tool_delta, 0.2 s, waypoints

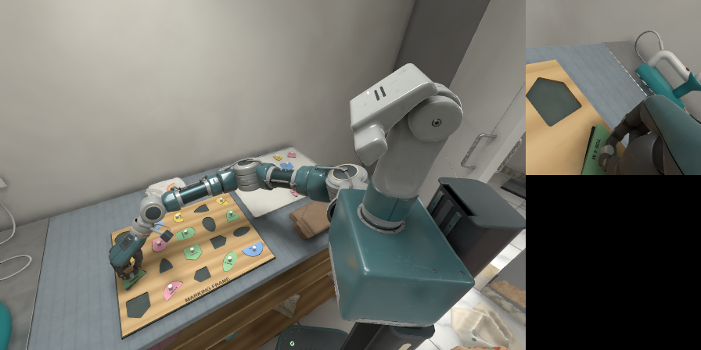R -403 697 410, -12 99 -8, -62 -14 -77, 2, tips 16 35 125, 16 59 125, 6 45 64, -10 42 57, -22 42 52. Base. Camera 735, 1 60 80, 100 -2 0

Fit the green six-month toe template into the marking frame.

R501498501501500500499t501507498i501494498m500500500r500500500l501499501 B500500500
